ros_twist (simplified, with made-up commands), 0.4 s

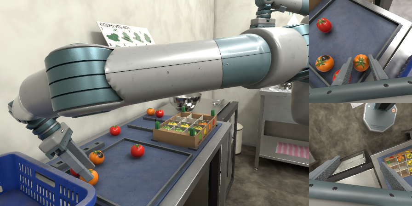R 490 -254 380, 0 0 -100, 0 100 0, 128. L 396 658 57, -13 -50 -86, -97 25 0, 49. Base. Camera -189 709 405, 87 -43 -24, -46 -89 -5

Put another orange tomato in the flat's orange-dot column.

right_twist: {linear: {x: 0.000, y: 0.000, z: 0.000}, angular: {x: 0.00, y: 0.00, z: 0.00}}
right_gripper: {position: 0.128}
left_twist: {linear: {x: 0.003, y: -0.004, z: 0.034}, angular: {x: 0.00, y: 0.00, z: 0.00}}
left_gripper: {position: 0.047}
cmd_vel: {linear: {x: 0.000, y: 0.000}, angular: {z: 0.000}}
